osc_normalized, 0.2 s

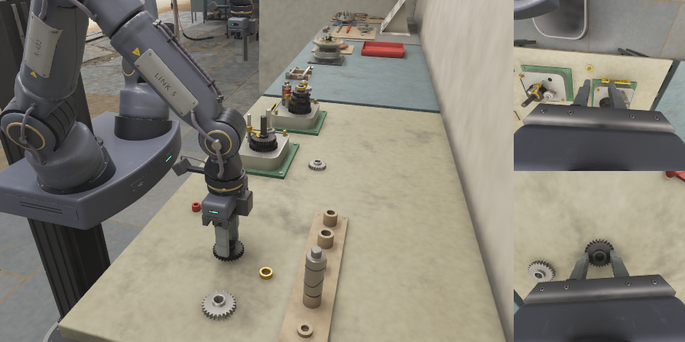R 458 -233 874, 0 0 -100, 1 100 0, 40. L 285 375 1065, 0 0 -100, 1 100 0, 33. Base. Camera 679 -784 1358, -25 84 -49, 96 29 0

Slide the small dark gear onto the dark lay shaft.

[0.001, 0.007, -0.004, 0.000, 0.000, 0.000, 0.28, 0.000, 0.000, 0.000, 0.000, 0.000, 0.000, 0.40, 0.000, 0.000, 0.000]
